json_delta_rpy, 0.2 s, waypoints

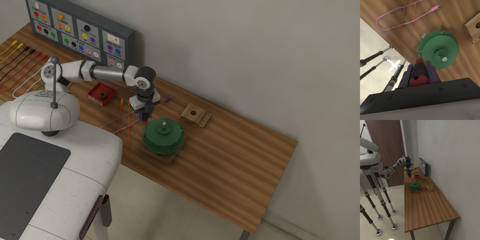R 558 -146 216, 0 0 -100, 77 -63 0, 32. Base. Camera -461 -525 1569, 61 14 -78, 32 -94 8

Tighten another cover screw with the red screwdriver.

{"arm": {"position": {"x": 0.2, "y": -1.1, "z": -4.0}, "rotation": {"roll": 0.0, "pitch": 0.0, "yaw": -31.8}, "grip": 0.01}, "base": {"forward": -0.1, "left": 0.0, "turn_left": 0.0}}
